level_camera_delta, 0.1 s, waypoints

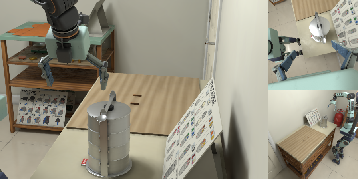R -150 370 988, 5 90 43, 99 1 -14, 138. Base. Camera 1552, 1 36 93, 100 -2 0

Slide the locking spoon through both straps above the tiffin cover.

done
